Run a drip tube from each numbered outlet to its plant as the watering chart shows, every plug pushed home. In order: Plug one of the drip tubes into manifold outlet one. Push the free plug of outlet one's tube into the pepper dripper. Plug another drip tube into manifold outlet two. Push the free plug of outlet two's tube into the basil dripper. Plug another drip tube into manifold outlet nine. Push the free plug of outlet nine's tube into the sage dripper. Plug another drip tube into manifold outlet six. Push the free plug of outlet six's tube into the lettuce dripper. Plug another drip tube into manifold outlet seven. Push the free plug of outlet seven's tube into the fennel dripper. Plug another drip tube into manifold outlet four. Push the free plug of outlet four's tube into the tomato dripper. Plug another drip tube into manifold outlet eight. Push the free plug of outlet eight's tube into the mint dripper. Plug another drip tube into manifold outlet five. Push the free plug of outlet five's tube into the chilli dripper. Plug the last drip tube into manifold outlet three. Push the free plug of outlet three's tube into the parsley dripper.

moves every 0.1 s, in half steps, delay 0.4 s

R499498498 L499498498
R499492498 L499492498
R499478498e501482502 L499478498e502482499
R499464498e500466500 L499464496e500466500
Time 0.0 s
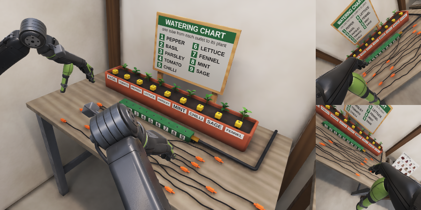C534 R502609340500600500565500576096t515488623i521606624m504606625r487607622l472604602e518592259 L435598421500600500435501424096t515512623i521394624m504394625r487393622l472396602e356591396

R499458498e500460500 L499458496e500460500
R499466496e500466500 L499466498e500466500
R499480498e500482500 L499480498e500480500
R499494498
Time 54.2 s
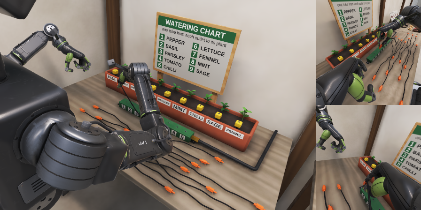C534 R468625472460590518502481598001t515535625i518557626m506545563r490543556l478542551e507614371 L412619486514586450407494463026t516482607i516424607m506456574r490460566l479461559e349605442

R515536528484512502500e463450536
R508542514e474478521
R503546501497504499500e485498506
R502550495e490506502
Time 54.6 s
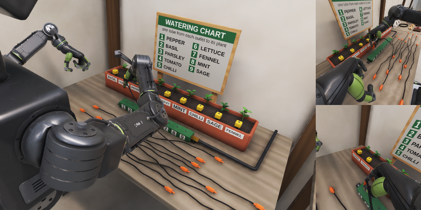C534 R473631483458591504517503599000t514536624i518557626m506545563r490543556l478542551e502598382 L412619486514586451407494463026t516482607i516424607m506456574r490460566l479461559e349605442

R500546496e488506502
R501540497e486502503
R499528496e489500504
R499512496e491500504
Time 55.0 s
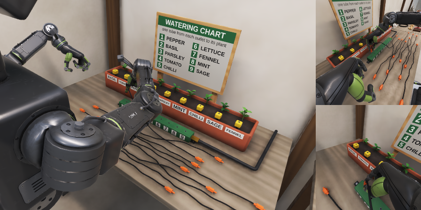C534 R474642485458591502520507598000t514536624i518557626m506545563r490543556l478542551e498596384 L412619486514586451407494463026t516482607i516424607m506456574r490460566l479461559e349605442

Re494498502
hold
hold
hold
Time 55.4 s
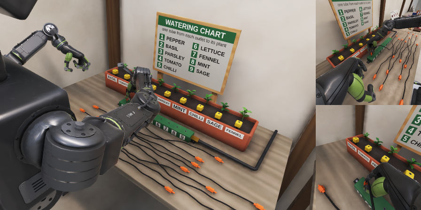C534 R474649485459591502520507598000t514536624i518557626m506545563r490543556l478542551e497597384 L412619486514586451407494463026t516482607i516424607m506456574r490460566l479461559e349605442

hold
hold
R500496494 L500498496
hold
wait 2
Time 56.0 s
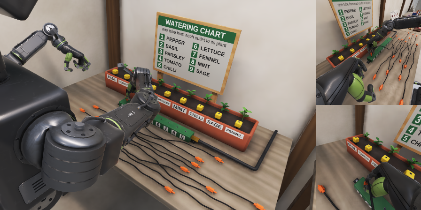C534 R474649485459591502520507598000t514536624i518557626m506545563r490543556l478542551e497597384 L412619486514586451407494463026t516482607i516424607m506456574r490460566l479461559e349605442

R502498495501506504500 L501498497
R502502495503512507500
R503506492501516508500e514504492
R502508493501514508500
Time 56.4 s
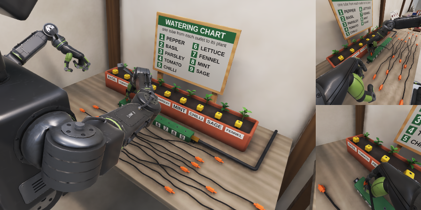C534 R474649485459591502520507598000t514536624i518557626m506545563r490543556l478542551e498597384 L412619486514586451407494463026t516482607i516424607m506456574r490460566l479461559e349605442

R500508496502508506500
R500512494501504502500e499498503
R500510496e496492506
R502510495e494496507
